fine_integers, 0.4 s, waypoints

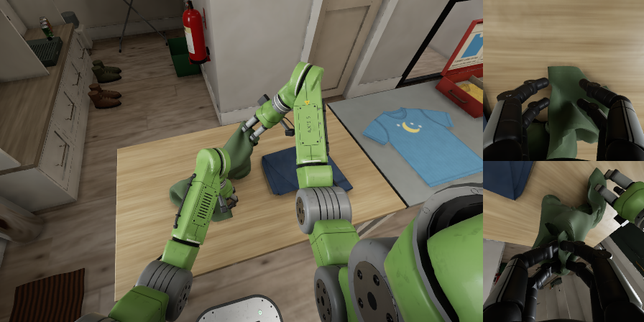R 603 -180 1096, 26 45 -85, -61 76 22, 0, tips 17 -10 145, 18 2 141, -18 8 144, -18 -8 144. L 469 -35 901, 0 0 -100, -3 100 0, 45, tips 18 31 147, 18 -30 147, -18 -30 147, -18 31 147. Base. Camera 105 -20 1651, 57 -15 -81, -25 -97 0
60292,-17981,109632,-8130,25699,5131,0,1748,-1039,14456,1842,199,14061,-1842,788,14405,-1842,-829,14355,46950,-3458,90068,-511,31410,38,4549,1842,3103,14669,1842,-3046,14677,-1842,-3046,14677,-1842,3083,14672,0,0,0

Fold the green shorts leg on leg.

60270,-17891,109569,-8098,25724,5153,0,1826,1970,12505,1842,-3035,11655,-1842,-3253,11313,-1842,3106,11430,46957,-3409,90002,-476,31394,-6,4594,1842,3145,14677,1842,-3093,14684,-1842,-3092,14684,-1842,3142,14684,13,-2,2
